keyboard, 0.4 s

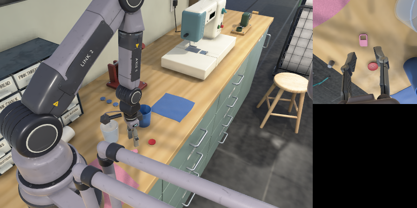R -86 614 558, 0 100 0, -53 0 85, 34. Camera 684, 0 63 78, 100 0 0

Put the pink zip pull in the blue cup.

> a2 f33 s4 e11
